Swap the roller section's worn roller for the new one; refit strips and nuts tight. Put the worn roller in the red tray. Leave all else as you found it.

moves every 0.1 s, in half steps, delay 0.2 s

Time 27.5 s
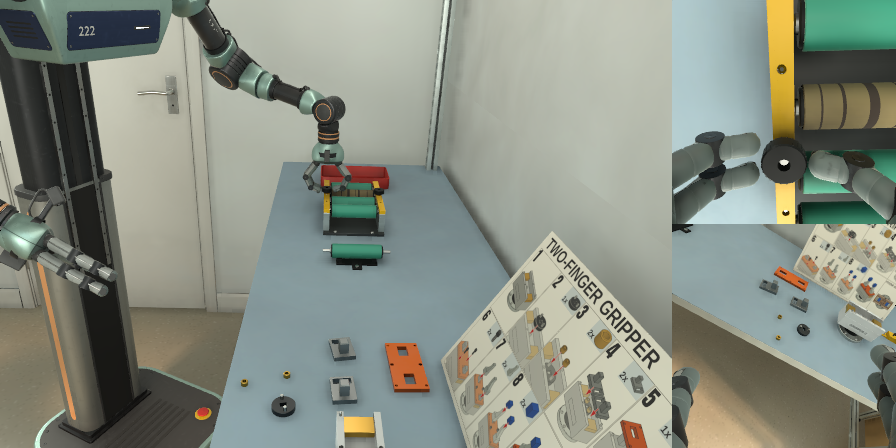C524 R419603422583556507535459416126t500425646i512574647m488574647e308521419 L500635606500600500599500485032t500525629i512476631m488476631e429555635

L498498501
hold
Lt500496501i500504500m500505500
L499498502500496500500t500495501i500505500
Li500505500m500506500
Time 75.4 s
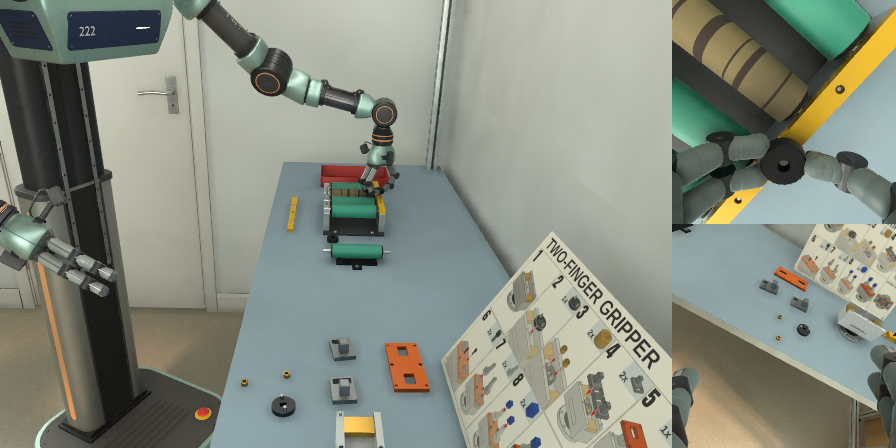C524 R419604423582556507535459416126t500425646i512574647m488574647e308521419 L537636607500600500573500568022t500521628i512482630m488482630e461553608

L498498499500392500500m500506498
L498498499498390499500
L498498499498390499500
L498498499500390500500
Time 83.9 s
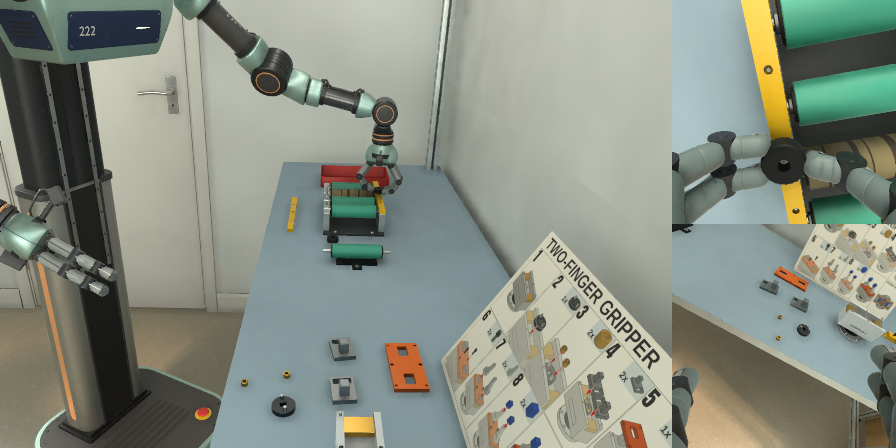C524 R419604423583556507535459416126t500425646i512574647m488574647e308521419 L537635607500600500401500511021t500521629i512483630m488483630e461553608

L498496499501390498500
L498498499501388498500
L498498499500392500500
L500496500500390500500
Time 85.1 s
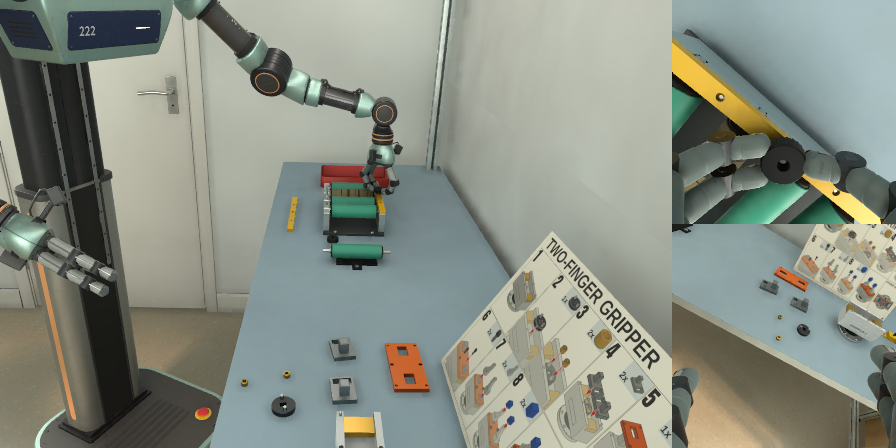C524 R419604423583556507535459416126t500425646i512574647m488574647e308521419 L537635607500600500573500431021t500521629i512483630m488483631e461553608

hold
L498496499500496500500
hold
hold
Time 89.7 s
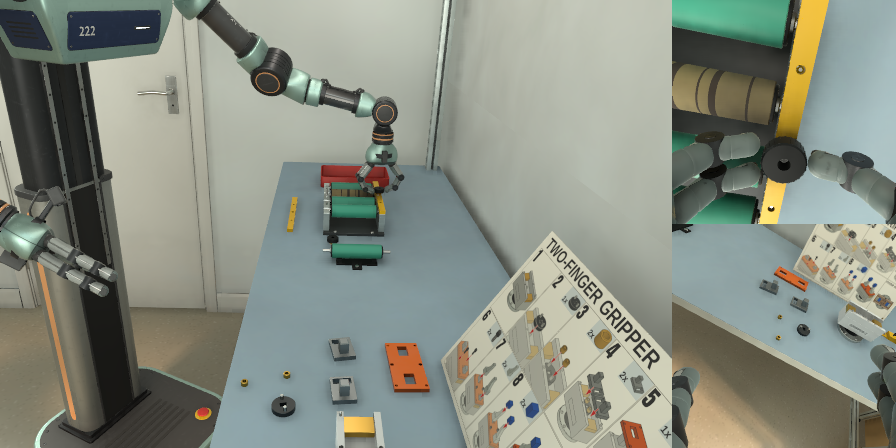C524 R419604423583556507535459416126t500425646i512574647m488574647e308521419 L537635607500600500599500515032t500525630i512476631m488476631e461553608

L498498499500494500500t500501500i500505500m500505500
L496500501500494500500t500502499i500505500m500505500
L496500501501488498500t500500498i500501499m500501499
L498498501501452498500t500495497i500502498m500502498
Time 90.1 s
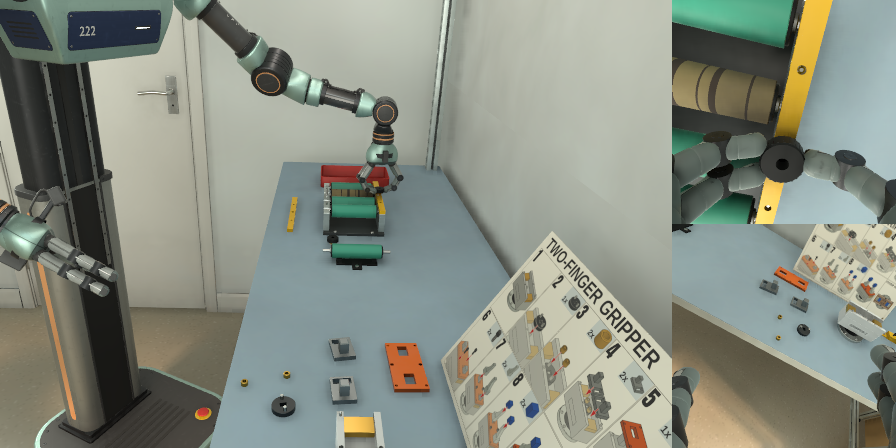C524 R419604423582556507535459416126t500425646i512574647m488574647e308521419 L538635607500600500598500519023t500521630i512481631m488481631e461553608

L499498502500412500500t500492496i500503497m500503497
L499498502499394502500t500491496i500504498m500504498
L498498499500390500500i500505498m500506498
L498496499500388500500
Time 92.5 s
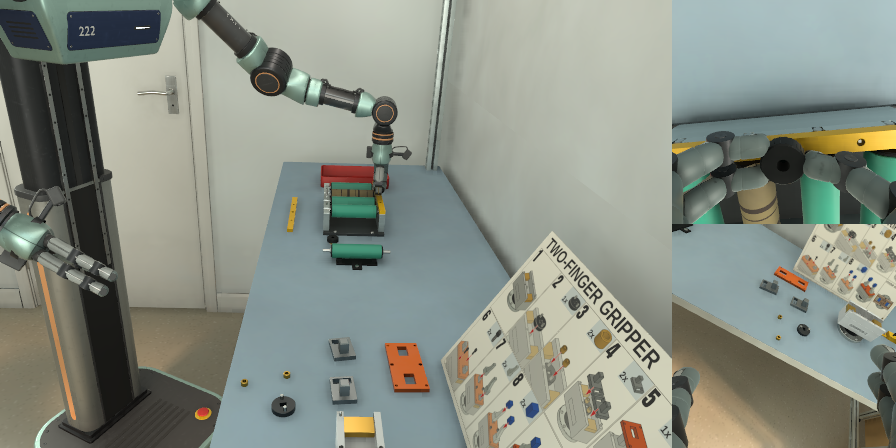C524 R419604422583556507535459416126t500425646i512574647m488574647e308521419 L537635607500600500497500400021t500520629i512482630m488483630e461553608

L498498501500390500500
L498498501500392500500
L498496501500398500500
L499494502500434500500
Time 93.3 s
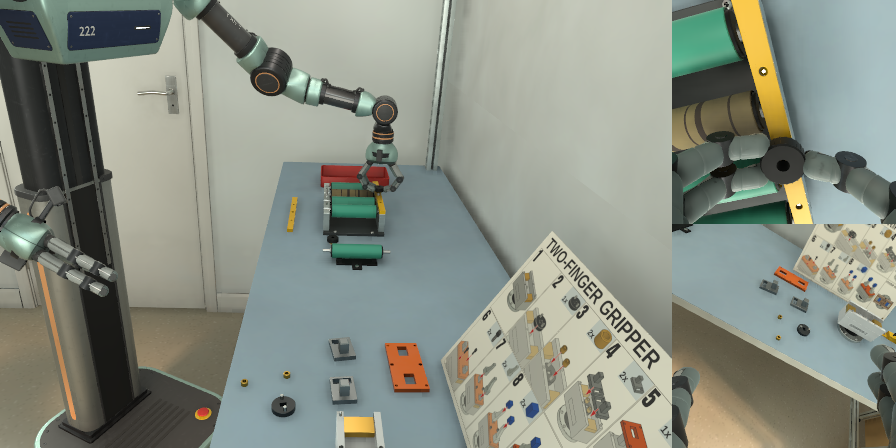C524 R419604422583556507535459416126t500425646i512574647m488574647e308521419 L537634607500600500596500474021t500520629i512482630m488483630e461553608

hold
L498490501
L498480499500502500500
L497468497500510500500
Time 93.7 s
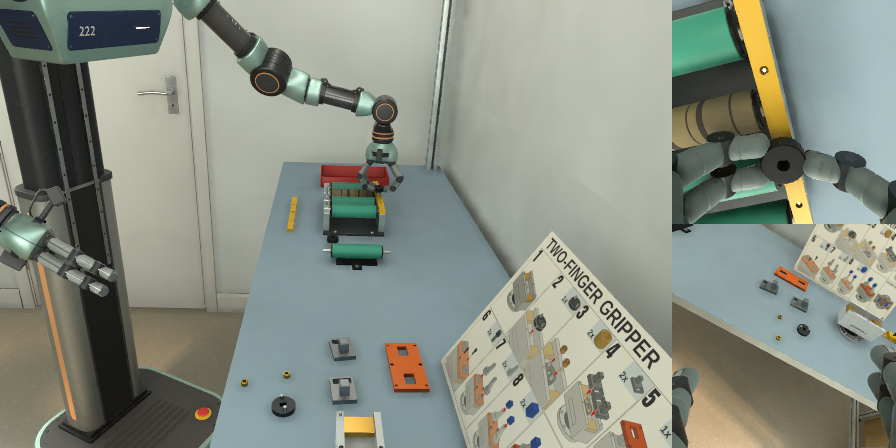C524 R419604423583556507535459416126t500425646i512574647m488574647e308521419 L537634607500600500596500474021t500521629i512482630m488483630e461553608

L495464488500524500500
L490474475500550500500
L486486459500576500500
L483494448500592500500
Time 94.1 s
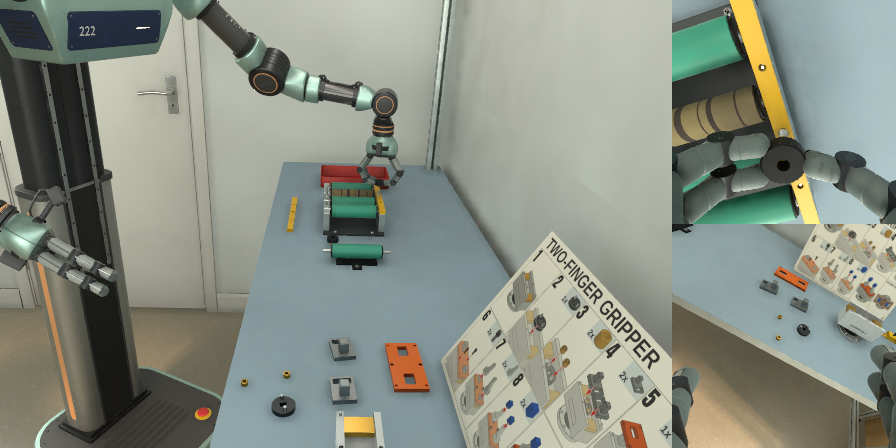C524 R419604423583556507535459416126t500425646i512574647m488574647e308521419 L537628606500600500594500465021t500521629i512483630m488483630e459554611

L481498445500598500500
L483498446500598500500
L483498448500598500500
L483500448499598502500
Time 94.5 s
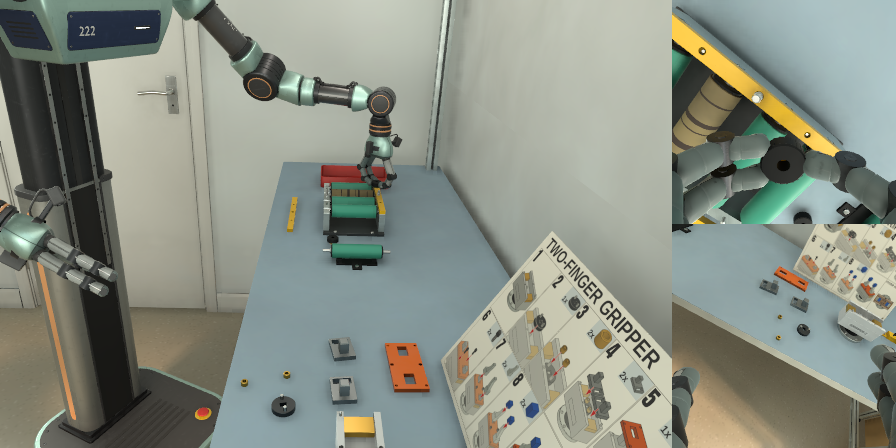C524 R419604422583556507535459416126t500425646i512574647m488574647e308521419 L534626595500600501553500415021t500521629i512483630m488483630e456557608

L483500448498600501500
L483498448498600499500
L481498447500600500500
L481498445500600500500
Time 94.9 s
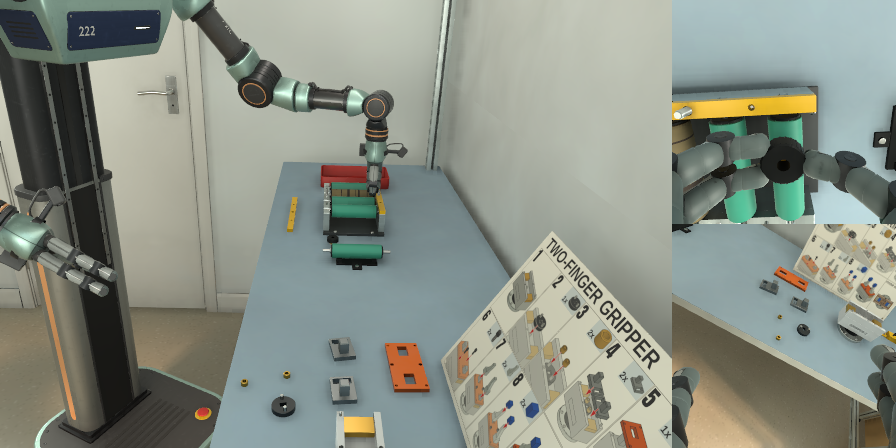C524 R419604422583556507535459416126t500425646i512574647m488574647e308521419 L531627583500600500481500402021t500521629i512483630m488483630e454561602

L483500446500598500500
L485506446500600500500
L485516448500598500500
L485536461498576499500
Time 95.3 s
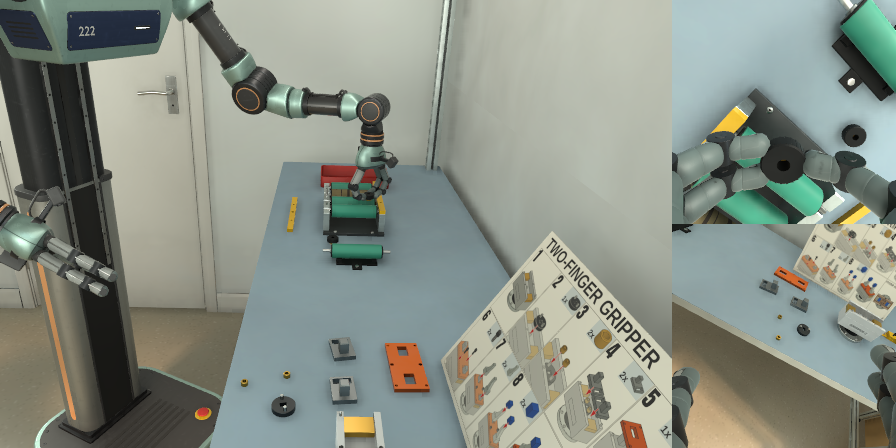C524 R419604422583556507535459416126t500425646i512574647m488574647e308521419 L527627571500600500420500440021t500521629i512483630m488483630e451564595

L490556475498552499500
L495574488500526500500
L499584498
L499572502
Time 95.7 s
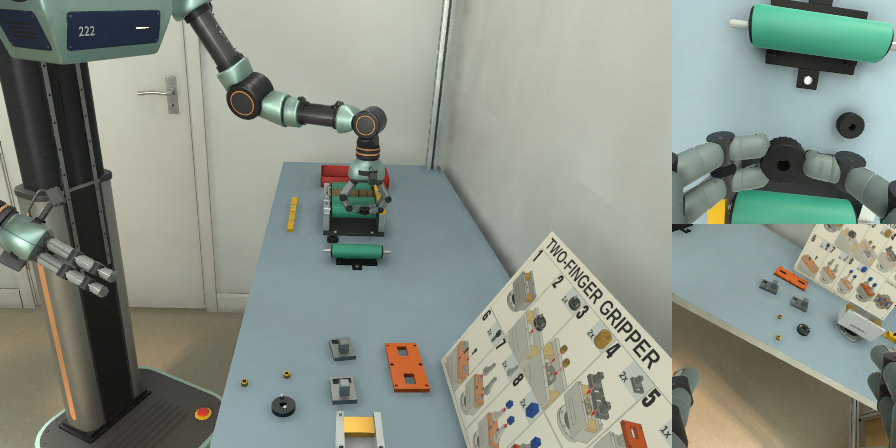C524 R419604422583556507535459416126t500425646i512574647m488574647e308521419 L524635562500600500400500495021t500521629i512483630m488483630e450565588

L499554502499500498500
L498532501
L498518501
L499506502
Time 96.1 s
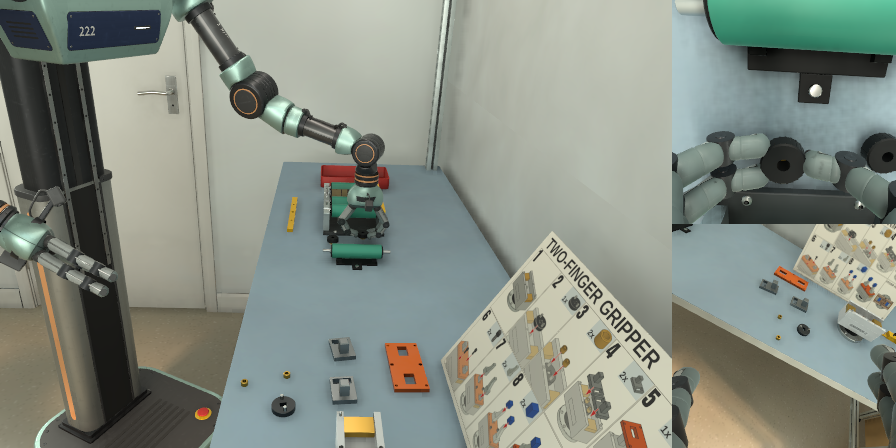C524 R419604422582556507535459416126t500425646i512574647m488574647e308521419 L524651562500600500400500498021t500521630i512483630m488483630e453564583

L499502502
hold
hold
Lt500495498i500504499m500505498
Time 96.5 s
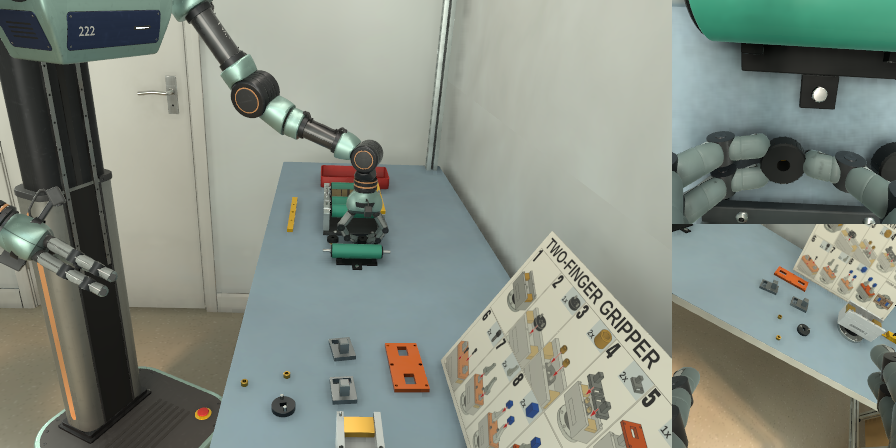C524 R419604422583556507535459416126t500425646i512574647m488574647e308521419 L524653562500600500400500498021t500521629i512483630m488483630e454563582

L498498501500502500500t500498499i500502499m500502499
Lt500501500i500499500m500499500
L498498501500500500500t500502500i500498500m500498500
L499488502t500503500i500497500m500497500
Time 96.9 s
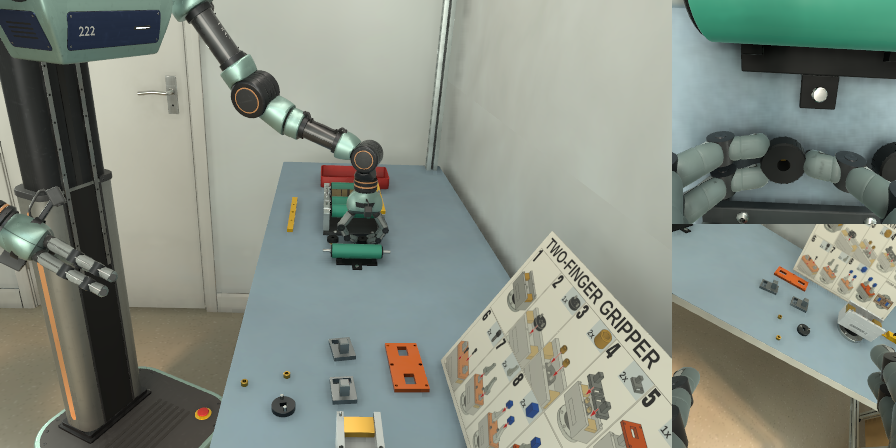C524 R419604422583556507535459416126t500425646i512574647m488574647e308521419 L524653561500600500400500499022t500521630i512482630m488483630e454563582

L499474502t500504500i500496500m500496500
L499452504
L497428503t500501500i500497500m500497500
L498412506m500498500
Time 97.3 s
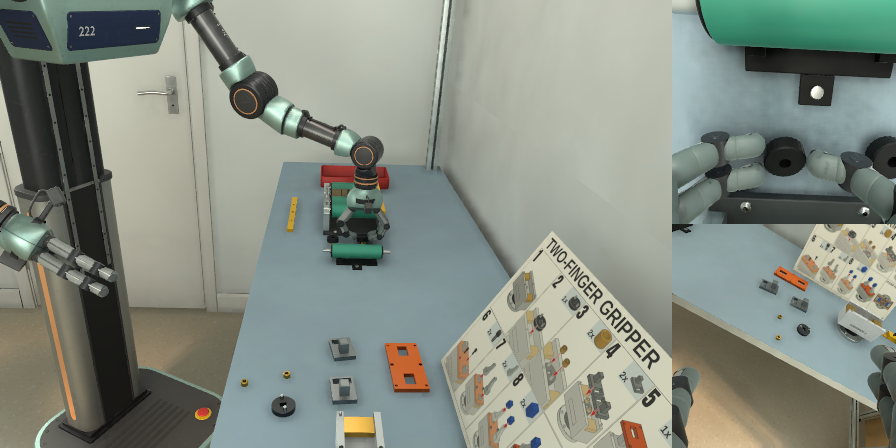C524 R419604422583556507535459416126t500425646i512574647m488574647e308521419 L524650561500600500400500499029t500525630i512479630m488479630e453564583

L503406513
L510424534m500499500
L516450558
L524476583500500500500
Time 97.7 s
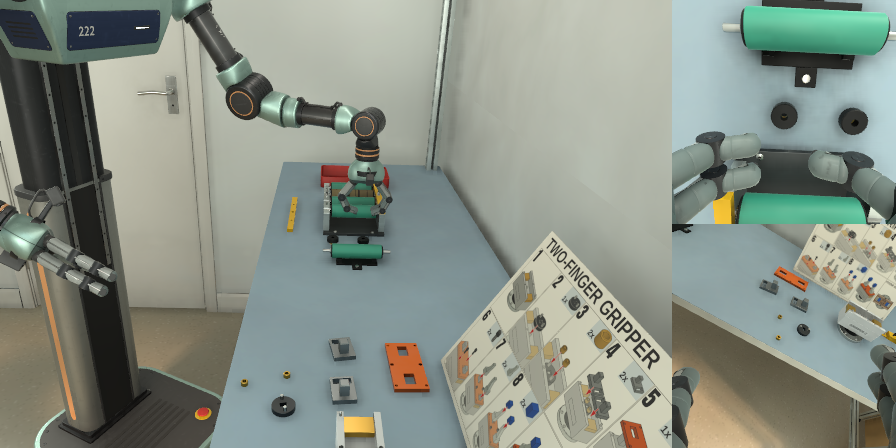C524 R419604422583556507535459416126t500425646i512574647m488574647e308521419 L525631563501600500400501499032t500525630i512476630m488477630e449566589

L530490599501500498500
L530498607
L530498607501500498500
L528498598
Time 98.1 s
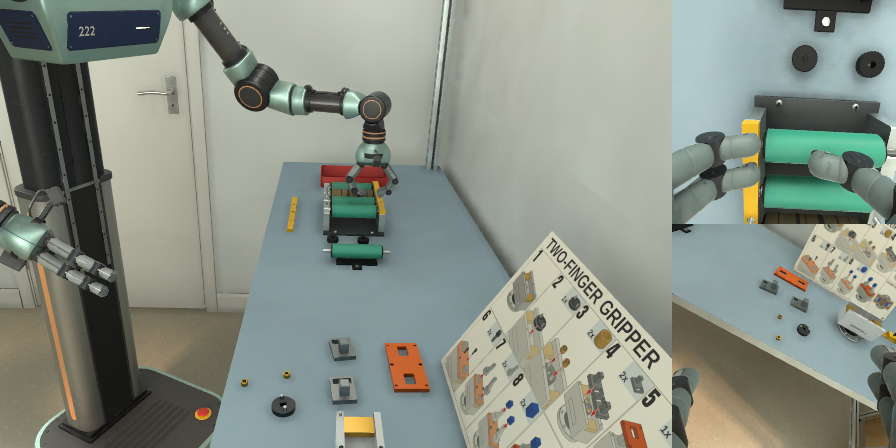C524 R419604422583556507535459416126t500425646i512574647m488574647e308521419 L530627582501600500400501499032t500525630i512476630m488476630e452562600

L527500594501500498500
L521514572
L512530549501500498500
L505544522
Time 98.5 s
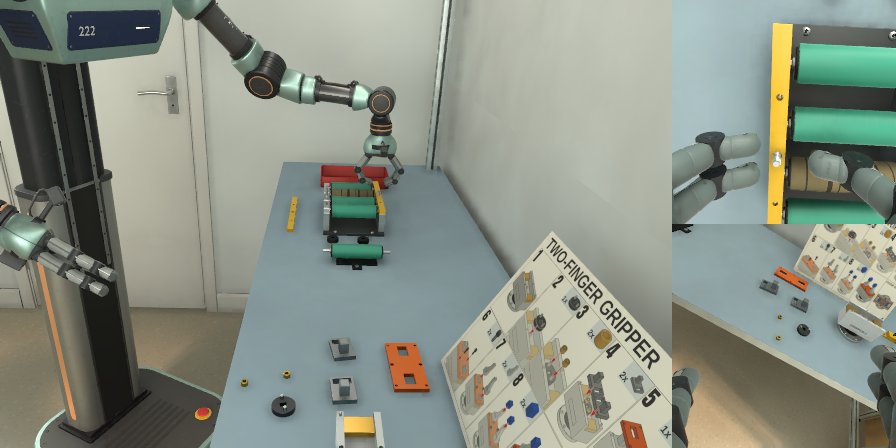C524 R419604423583556507535459416126t500425646i512574647m488574647e308521419 L536627603502600500400502499032t500525630i512476630m488476630e457556610

L500550506501500498500
L498540499
L498526501
L498510501
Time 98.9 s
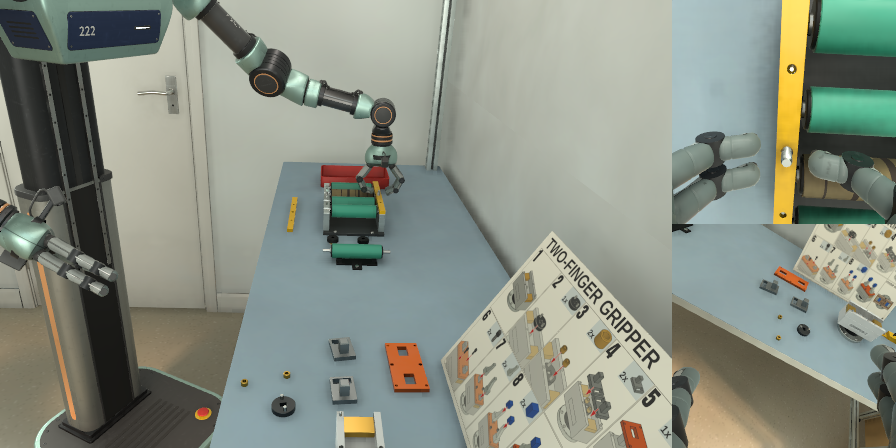C524 R419604423583556507535459416126t500425646i512574647m488574647e308521419 L538637607503600500400503499032t500525630i512476630m488476630e460554608

hold
hold
hold
Lt500494500i500505500m500505500
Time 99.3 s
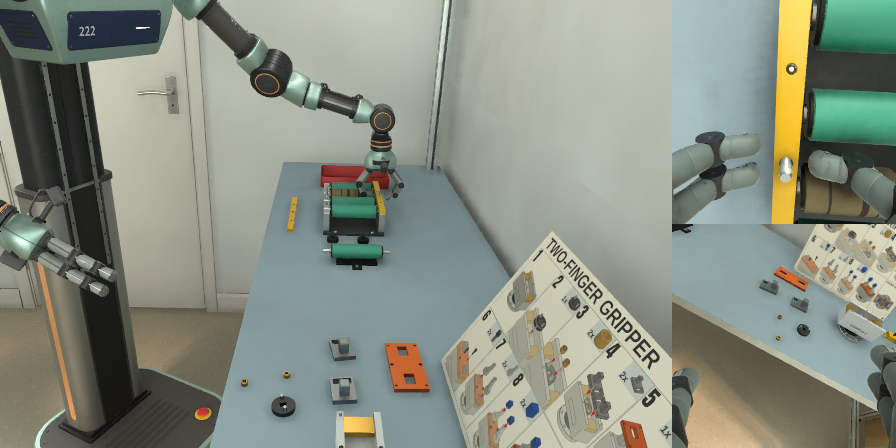C524 R419604423583556507535459416126t500425646i512574647m488574647e308521419 L538639607503600500400503499032t500525630i512476630m488476630e461554606

hold
Li500505500m500505500
Lt500497500i500505500m500505500
Li500505500m500505500
Lt500498500i500505500m500505500
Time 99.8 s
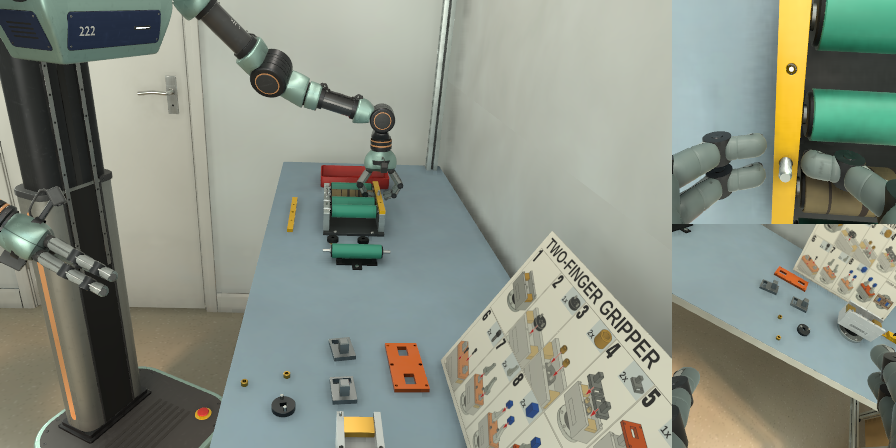C524 R419604422583556507535459416126t500425646i512574647m488574647e308521419 L538639607503600500400503499022t500520630i512481630m488481630e461554606

Lt500497500i500505500m500505500
Lt500496500i500505500m500505500
Lt500501500i500500501m500502500
Lt500498498i500502499m500502499
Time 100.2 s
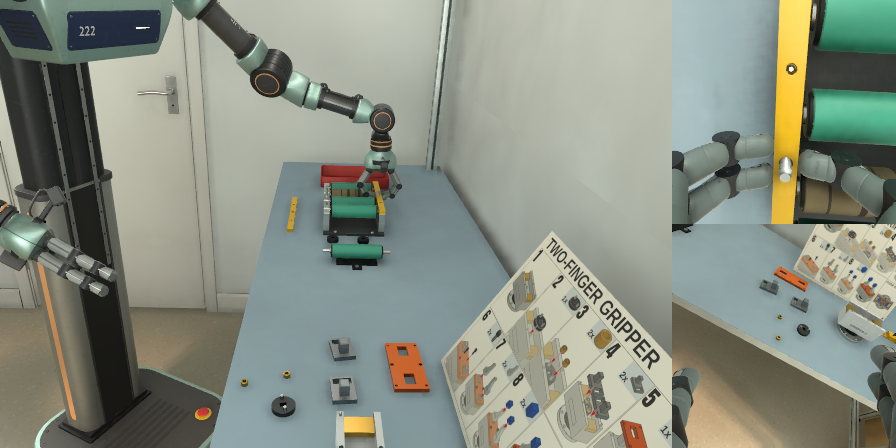C524 R419604423583556507535459416126t500425646i512574647m488574647e308521419 L538639607503600500400503499014t500518630i512486630m488486631e461554606

Lt500495496i500504497m500504497
Lt500492495i500506496m500505496
L498490501t500493496m500505497
L496480499t500492497i500506498m500506498
L498468501t500493497m500506498
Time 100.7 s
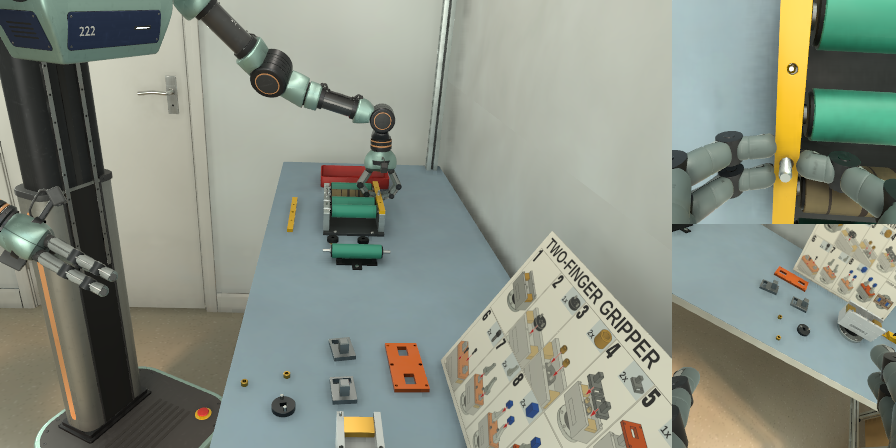C524 R419604423583556507535459416126t500425646i512574647m488574647e308521419 L538640607503600500400503499012t500516629i512488630m488488630e461554606

L496456499
L491450496i500507497
L483452487
L463470469
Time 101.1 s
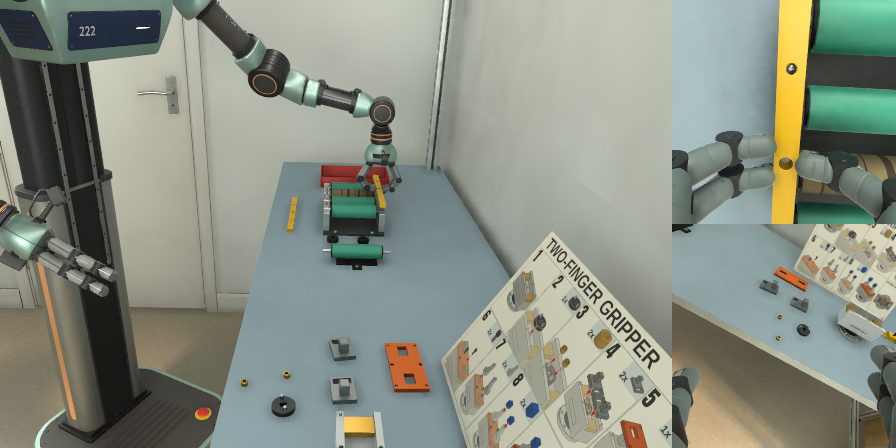C524 R419604423583556507535459416126t500425646i512574647m488574647e308521419 L537633607503600500400503499011t500516629i512487631m488488631e459554610

L444486454
L429496440
L422498434
L417500431
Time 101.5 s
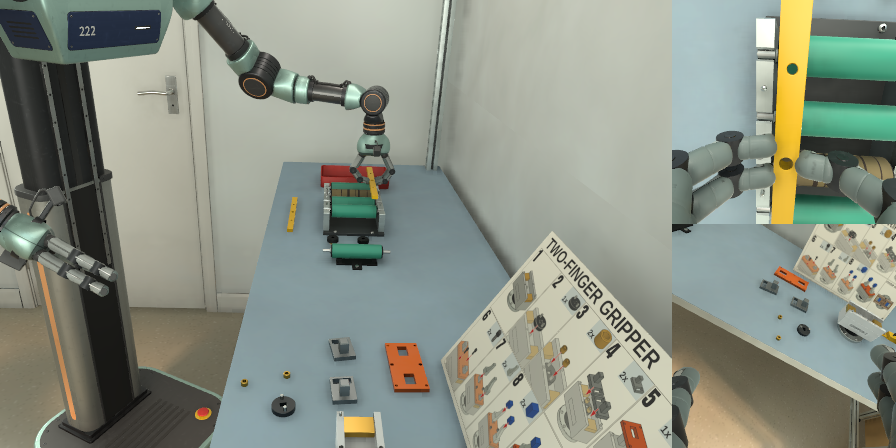C524 R419604423583556507535459416126t500425646i512574647m488574647e308521419 L530627600503600501400503499011t500516629i512488631m488488631e451557616

L420498434
L420500434
L420500434
L419500431
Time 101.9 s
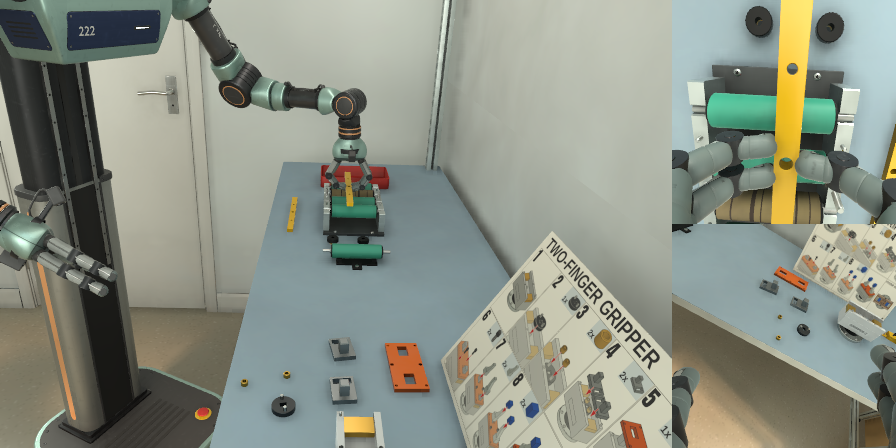C524 R419604422583556507535459416126t500425646i512574647m488574647e308521419 L513626586504600501400504499011t500516629i512488631m488488631e438564616

L422500434
L425506439
L434518445
L452544461
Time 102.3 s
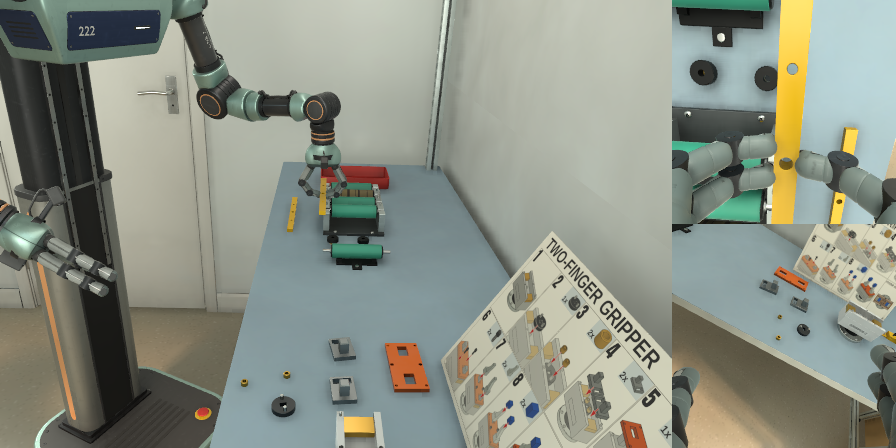C524 R419604422583556507535459416126t500425646i512574647m488574647e308521419 L496627571503600500400503499011t500516629i512488631m488488631e424571608

L471568476
L487584493
L496586501
L499570502
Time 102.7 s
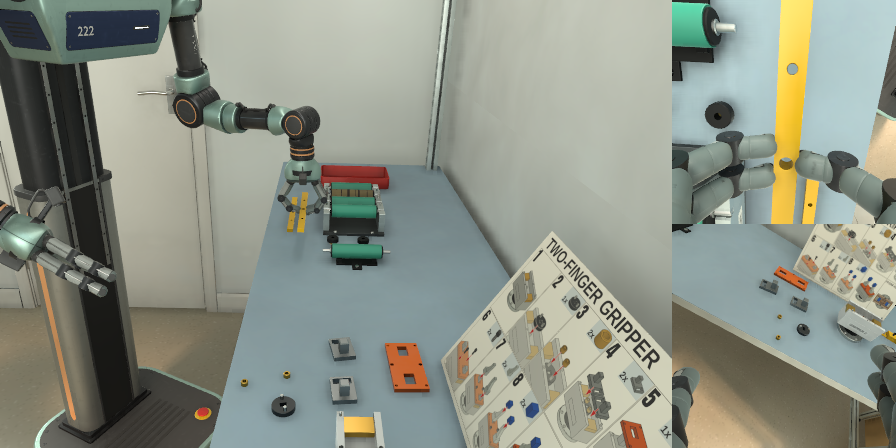C524 R419604422583556507535459416126t500425646i512574647m488574647e308521419 L485636561503600501400503499011t500516629i512488631m488488631e413575597

L499552502
L499532502
L499518502t500494497i500507496m500507496
L498508501
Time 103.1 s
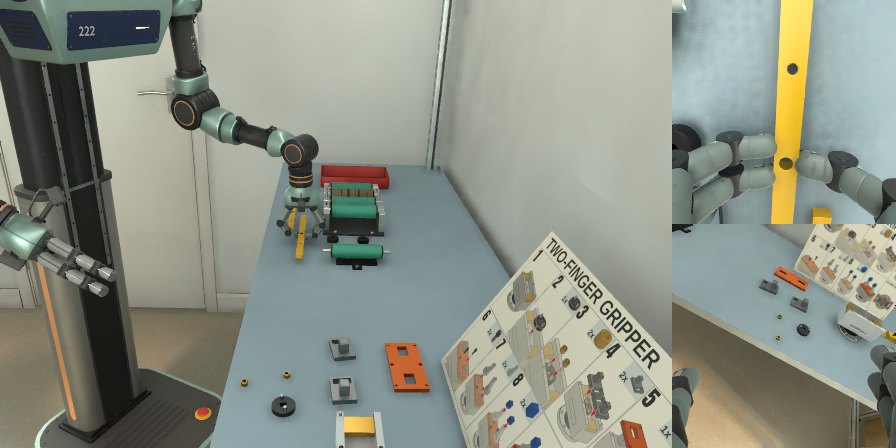C524 R419604422583556507535459416126t500425646i512574647m488574647e308521419 L485652561503600501400503499011t500516629i512488631m488488631e413576594

hold
hold
Lt500497499i500503498m500503498
Lt500500501i500501500m500501500
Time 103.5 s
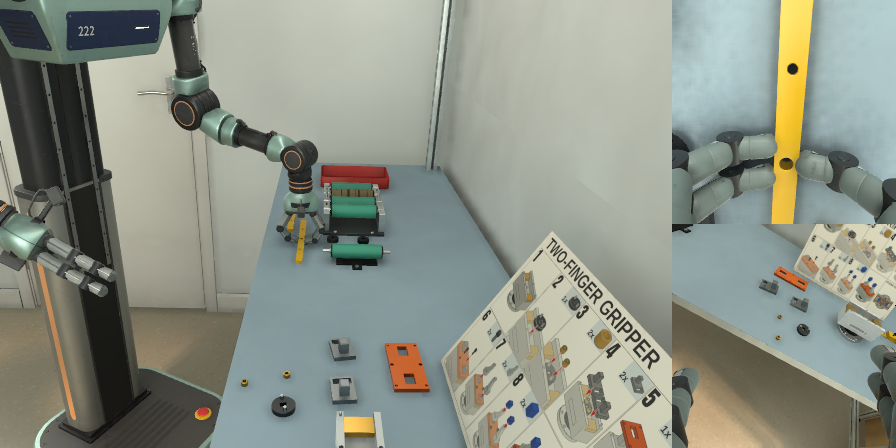C524 R419604422583556507535459416126t500425646i512574647m488574647e308521419 L485654561503600500400503499011t500516629i512488630m488488630e414576593

Lt500502500i500499500m500499500
L499498502t500503500i500497500m500497500
L499490502t500504500i500496500m500496500
L499476502t500506500i500492500m500493500
L499456502t500504500i500494500
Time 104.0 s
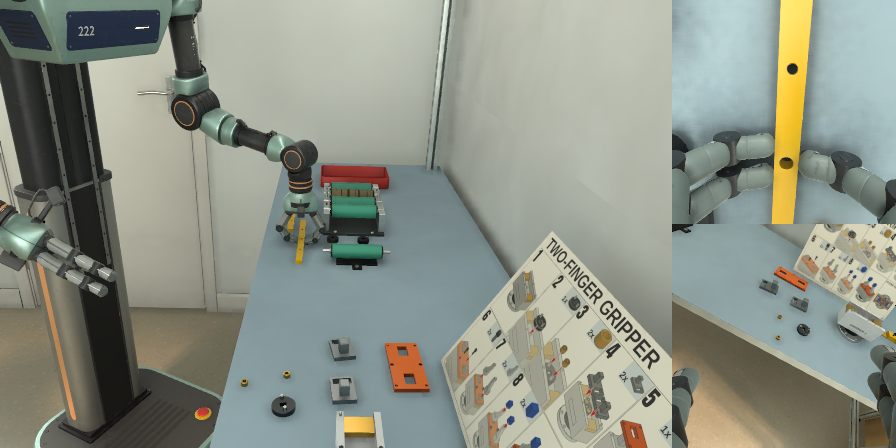C524 R419604422583556507535459416126t500425646i512574647m488574647e308521419 L485654561503600500400503499016t500518629i512486631m488486631e413576593

L499444502t500502500
L499450502
L497464503t500499500
L499480502
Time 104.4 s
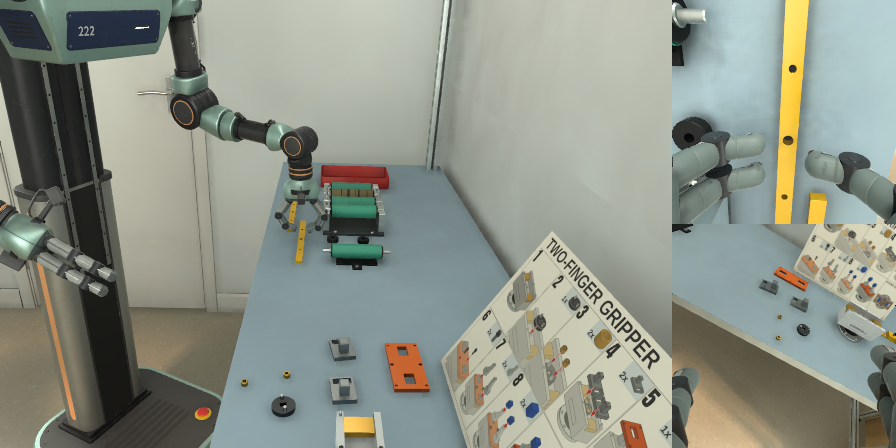C524 R419604422583556507535459416126t500425646i512574647m488574647e308521419 L485645561503600500400503499026t500523629i512479631m488480631e412575595

L499494502
hold
hold
hold
hold
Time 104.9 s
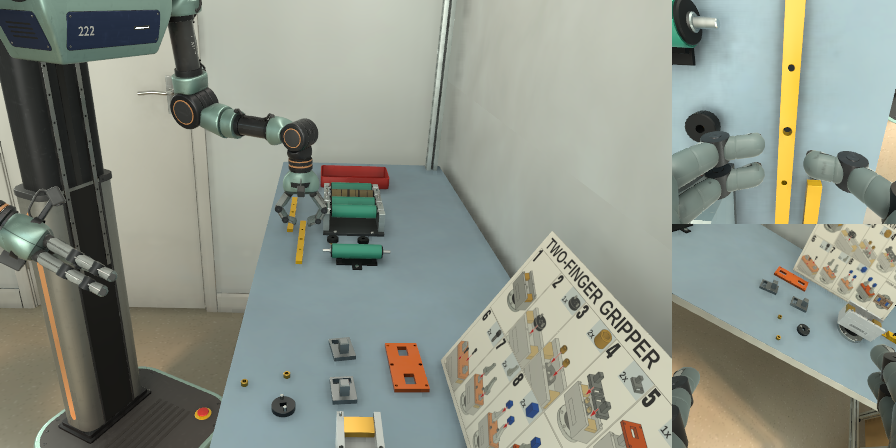C524 R419604422583556507535459416126t500425646i512574647m488574647e308521419 L485641561503600500400503499026t500522629i512479631m488479631e412575596

Lt500502503i500498502m500498502
Lt500513512i500487511m500487511
Lt500531518i500468517m500468517
Lt500543514i500459514m500459514
Lt500535505i500465505m500465505
Lt500524498i500480500m500480500
Li500487498m500487498
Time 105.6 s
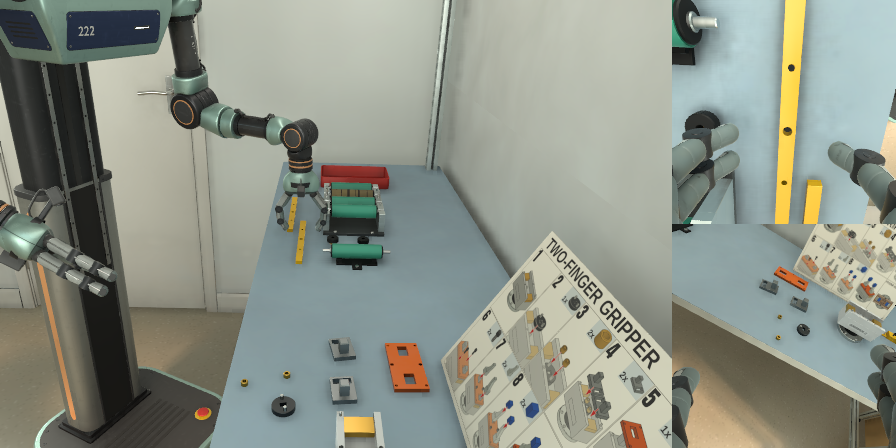C524 R419604422583556507535459416126t500425646i512574647m488574647e308521419 L485641561503600500400503499083t500551647i512450648m488450648e412575596

Li500493499
Lm500496499
Li500501500m500501500
L499494502t500487500i500510500m500509500
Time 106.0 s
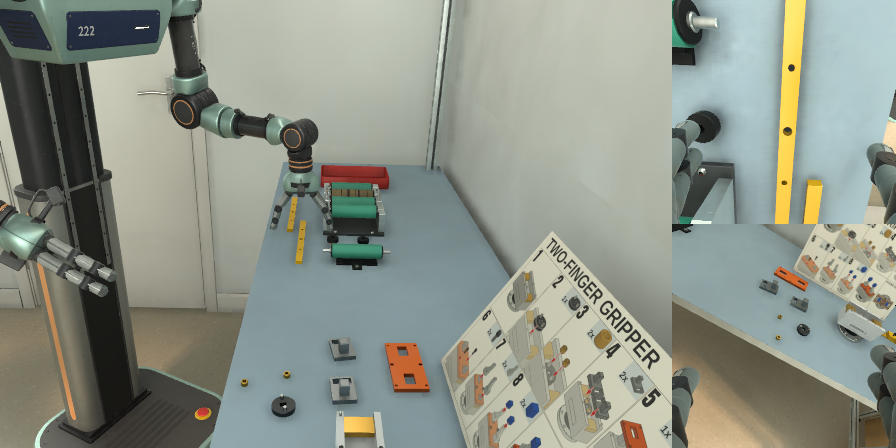C524 R419604422583556507535459416126t500425646i512574647m488574647e308521419 L485641561503600500400503499126t500574646i512427647m488427647e412575596

L499488502t500487500i500512500m500512500
L499474502t500489500i500511500m500511500
L498460501t500493499i500510499m500511499
L501446504501498498500t500495500i500511500m500511500
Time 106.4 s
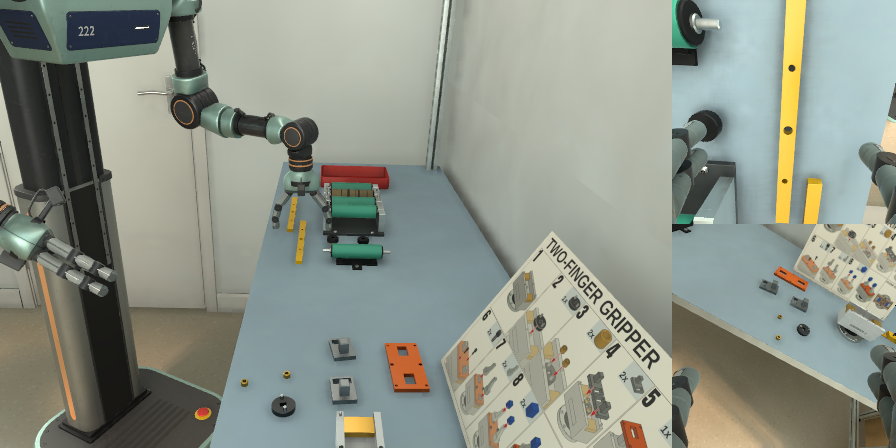C524 R419604422583556507535459416126t500425646i512574647m488574647e308521419 L485640561503600500400503499113t500565646i512435647m488435647e412575596

L503438511501494498500t500495500i500511500m500511500
L511442521502484494500t500494500i500512500m500512500
L518454534501474490500t500493500i500511500m500511500
L527468548500462485500t500492500i500511500m500512500
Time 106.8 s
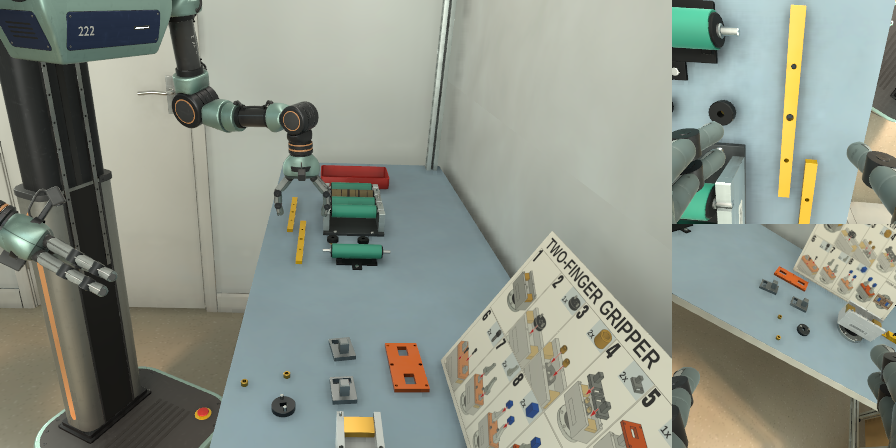C524 R419604422583556507535459416126t500425646i512574647m488574647e308521419 L485629562504600501400504497092t500557646i512448647m488448647e413575599

L534482561496452482500t500492500i500512500m500512500
L538490568495446478500t500491500i500512500m500512500
L538496570493446478500t500491500i500512500m500511500
L539500570492444477500t500491500i500505500m500505500
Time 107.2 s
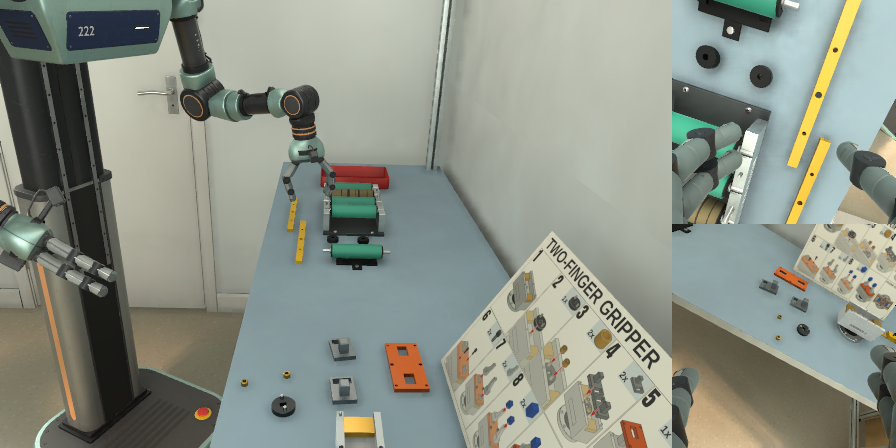C524 R419604422583556507535459416126t500425646i512574647m488574647e308521419 L491622571514599503406514470070t500549646i512461647m488462647e416571611

L540500568490444475500t500489500i500505500m500505500
L540500568488446474500t500488500
L539500570484446473500t500498499i500504499m500504499
L539500570482446475500t500495499i500506499m500506499
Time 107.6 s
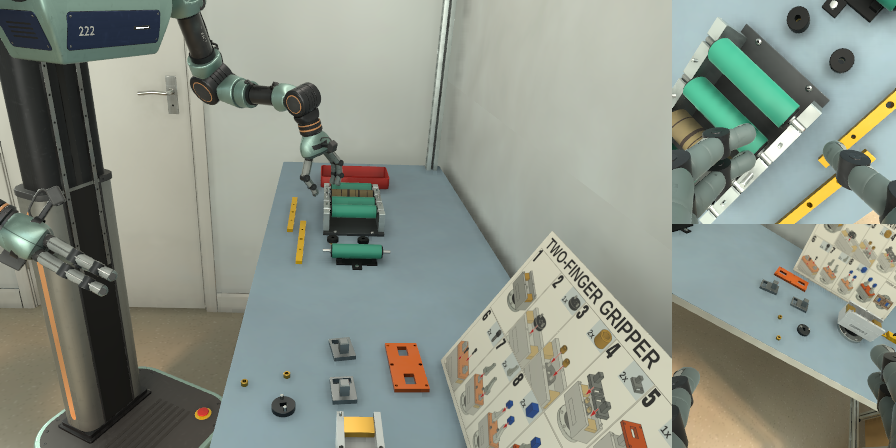C524 R419603423583556507535459416126t500425646i512574647m488574647e308521419 L500622586529595506430526434049t500537646i512471647m488471647e418563628

L539498570480448474500i500502500m500501500
L539500566480450474500t500492499i500504499m500504499
L534502561479456476500t500498500i500497500m500497500
L528506551483464479500
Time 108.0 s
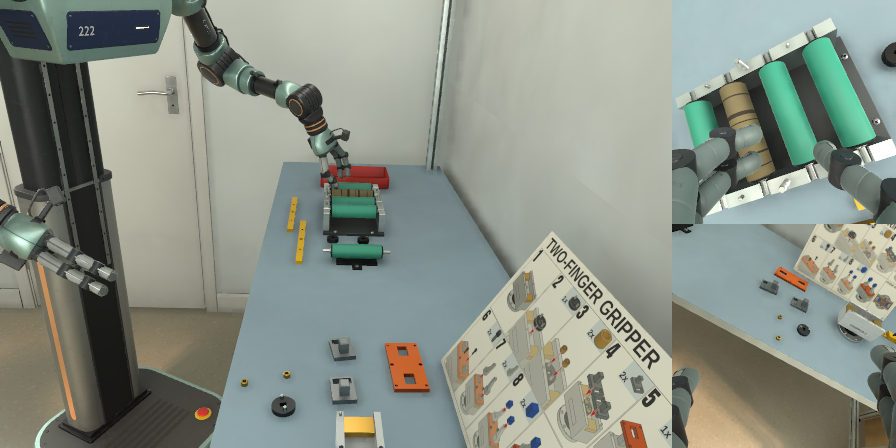C524 R419603423583556507535459416126t500425646i512574647m488574647e308521419 L510622601544589509466526409037t500530645i512476646m488476646e421552641

L523510539486472484500
L512514524490482489500t500501501
L505514512495490495500
L501510504
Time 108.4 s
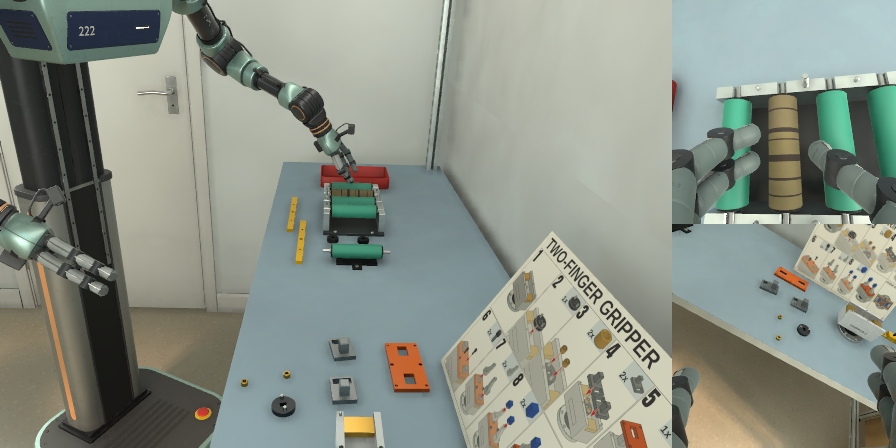C524 R419603423583556507535459416126t500425646i512574647m488574647e308521419 L517623612554583512496516401037t500528645i512474646m488474646e422547645

L500502500501500498500
hold
L498500501
hold
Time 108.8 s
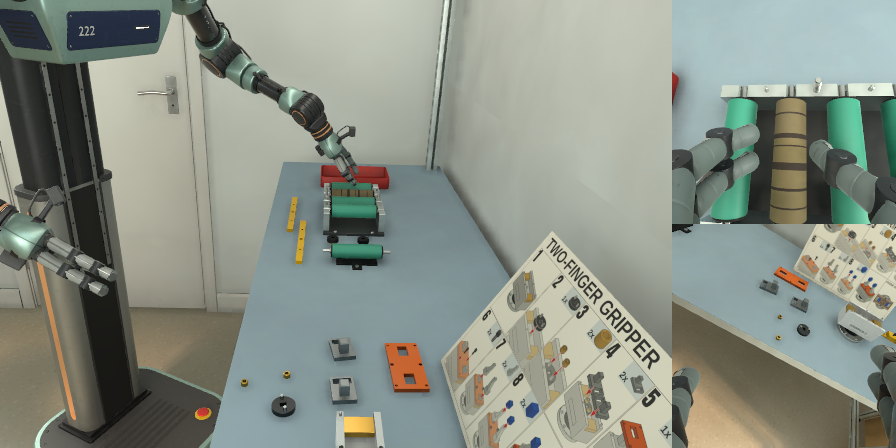C524 R419603423583556507535459416126t500425646i512574647m488574647e308521419 L518625614556582512501514401038t500528646i512473646m488473646e421548644

L498508501
L498520501
L499536502
L500548500
